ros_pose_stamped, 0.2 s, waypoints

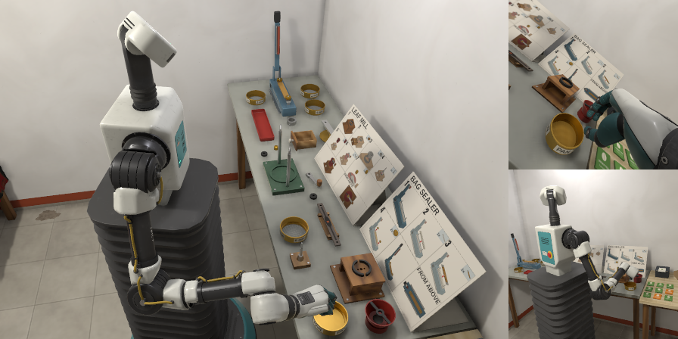R 498 -230 127, 40 24 -88, 77 43 47, 17, tips 15 31 124, 23 63 125, 6 63 125, -10 40 66, -21 39 60. Base. Camera 393 -932 1215, -10 76 -65, 99 12 0
pose: {position: {x: 0.4984, y: -0.2305, z: 0.1273}, orientation: {x: 0.488, y: 0.839, z: 0.210, w: 0.119}}
gripper: {position: 0.0172}
thumb: {thumb_x: 0.0150, thumb_y: 0.0305, thumb_z: 0.1242}
index: {index_x: 0.0233, index_y: 0.0626, index_z: 0.1250}
middle: {middle_x: 0.0059, middle_y: 0.0629, middle_z: 0.1248}
ring: {ring_x: -0.0098, ring_y: 0.0397, ring_z: 0.0657}
little: {little_x: -0.0214, little_y: 0.0391, little_z: 0.0596}
base: {forward: 0.0000, left: 0.0000, turn_left: 0.000}

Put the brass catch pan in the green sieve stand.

pose: {position: {x: 0.4979, y: -0.2303, z: 0.1245}, orientation: {x: 0.488, y: 0.839, z: 0.210, w: 0.119}}
gripper: {position: 0.0178}
thumb: {thumb_x: 0.0151, thumb_y: 0.0301, thumb_z: 0.1247}
index: {index_x: 0.0233, index_y: 0.0627, index_z: 0.1251}
middle: {middle_x: 0.0059, middle_y: 0.0630, middle_z: 0.1249}
ring: {ring_x: -0.0099, ring_y: 0.0399, ring_z: 0.0657}
little: {little_x: -0.0210, little_y: 0.0393, little_z: 0.0589}
